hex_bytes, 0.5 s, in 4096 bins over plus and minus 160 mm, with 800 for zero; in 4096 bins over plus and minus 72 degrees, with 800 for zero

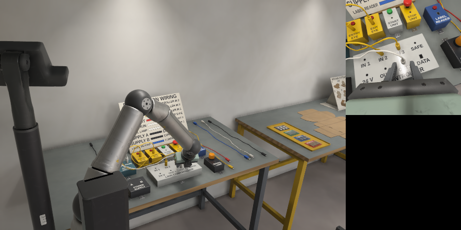R 74 813 1263, -15 80 58, 97 0 25, 36. Base. Camera 882, 1 39 92, 100 -3 0

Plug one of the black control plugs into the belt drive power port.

A897E235D800800800ACD800800800
